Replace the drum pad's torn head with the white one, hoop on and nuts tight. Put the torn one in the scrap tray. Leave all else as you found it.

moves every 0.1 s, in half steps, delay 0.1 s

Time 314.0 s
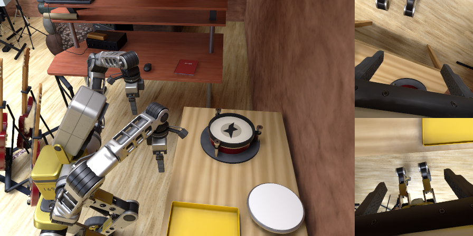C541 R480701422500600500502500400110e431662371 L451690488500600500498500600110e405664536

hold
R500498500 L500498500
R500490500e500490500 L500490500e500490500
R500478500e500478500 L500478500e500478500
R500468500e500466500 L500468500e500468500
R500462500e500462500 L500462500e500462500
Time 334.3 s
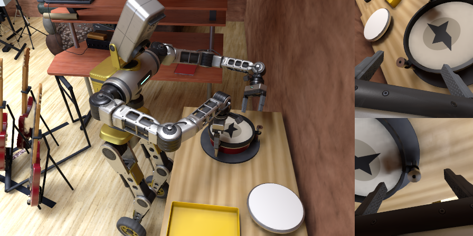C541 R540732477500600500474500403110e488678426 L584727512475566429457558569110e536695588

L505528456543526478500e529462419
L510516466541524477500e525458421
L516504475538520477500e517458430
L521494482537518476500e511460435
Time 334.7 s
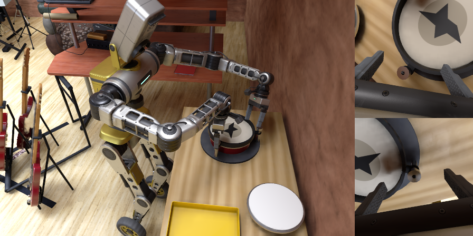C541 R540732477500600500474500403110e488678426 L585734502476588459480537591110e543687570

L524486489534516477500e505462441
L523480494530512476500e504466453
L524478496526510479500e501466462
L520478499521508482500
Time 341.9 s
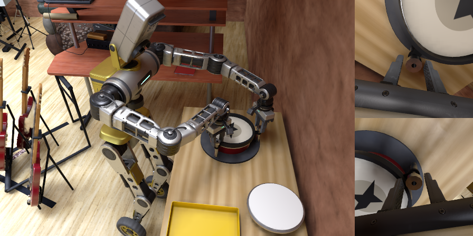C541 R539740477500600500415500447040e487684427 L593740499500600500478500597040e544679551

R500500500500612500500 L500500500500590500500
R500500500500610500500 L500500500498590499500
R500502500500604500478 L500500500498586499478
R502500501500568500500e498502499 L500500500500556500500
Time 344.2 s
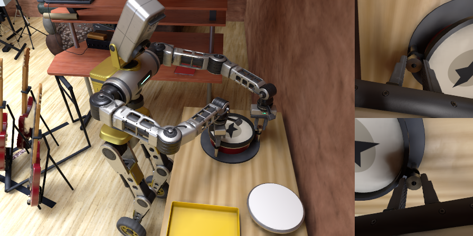C541 R539740477500600500512500401027e488682427 L593740499500600499400500502028e544680552

R500500500500390500500 L499500502501388503500
R500500500500388500500 L497500501501388503500
R500500500500388500500 L497500501499388502500
R500500500500388500500e501488498 L497500501499388502500
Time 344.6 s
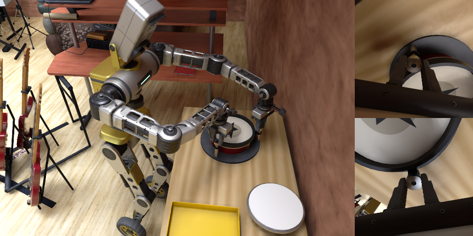C541 R539740477500600500581500441027e488680426 L593740499500600500431500428028e543680551

R500500500500388500500 L497500501501388503500
R500500500500388500500 L497500501501388503500
R501500498500388500500 L497500501499388502500
R500500500500388500500 L497500501499388502500
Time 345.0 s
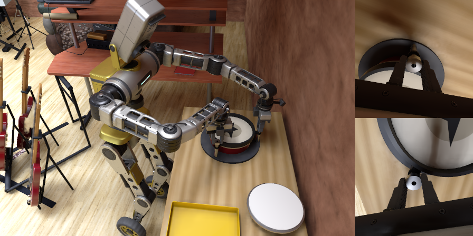C541 R539740477500600500598500519027e488678426 L593740499500600500506500400028e543681551

R500500500500388500500e502492501 L497500501499388502500
R501500498500388500500 L498500499501388503500
R501500498500388500500 L498500499501388503500
R500500500498388499500 L498500499502388501500
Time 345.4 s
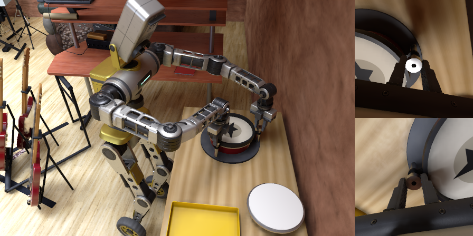C541 R539740477500600500544500590027e488677426 L593740499500600499583500445028e543682551

R500500500498390499500e502490501 L498498499502388501500
R500500500500388500500 L498498499499388502500
R500500500500396500513 L498498499499396502512
R500500500500434500500 L498500499499434502500
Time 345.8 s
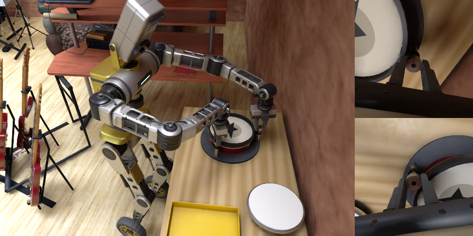C541 R539740477500600500474500597027e488676426 L593740499500600500599500513028e543682551

R500500500500474500500
L502500501500496500500
R502500501500508500500 L502498501500508500500
R500500500500546500500 L500498500500546500500
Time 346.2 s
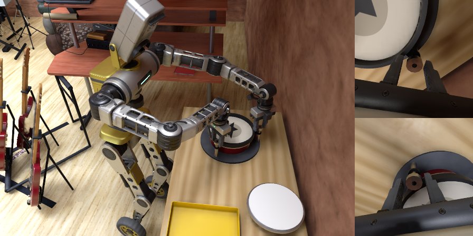C541 R539740477500600500447500585040e488676426 L593740499500600499591500541040e543682551

R500500500500588500500e502496501 L500500500500586500500
R500500500500608500500 L500500500500608500500
R500498500500610500500 L500500500500612500500
R500500500500612500500 L500500500498612499500
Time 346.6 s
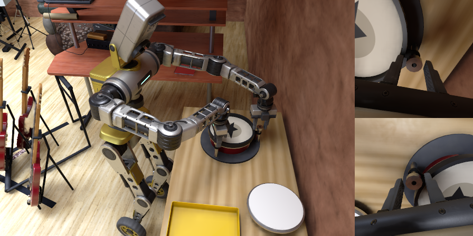C541 R539740477500600500497500600040e488676426 L593739499500600500599500490040e543682551

R500500500500612500500 L500502500498610499500
R500500500500612500500e500500500 L501502503500610500500
R500500500500612500500 L500500500501612498500
R500500500500612500500 L498498499498612499500
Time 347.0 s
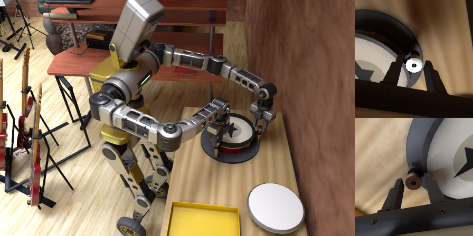C541 R539739477500600500571500570040e488678426 L593740499499600499561500421040e543681551

R500500500500610500500 L500500500500612500500
R500500500500610500500e500502500 L500500500500612500500
R498502499499612502500 L501500498498612499500
R500500500500612500500 L502500501498610499500
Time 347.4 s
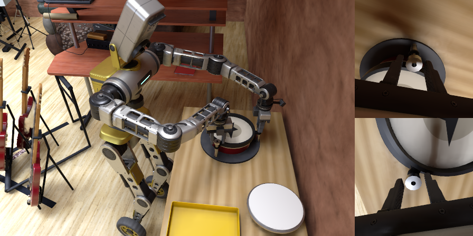C541 R539739477500600500600500497040e488679426 L593740499499600500483500402040e543680551

R500500500500612500500 L500500500500610500500
R500500500500612500500e498502499 L498500499500612500500
R500500500500610500500 L500500500498612499500
R500500500500610500500 L502500501498612499500
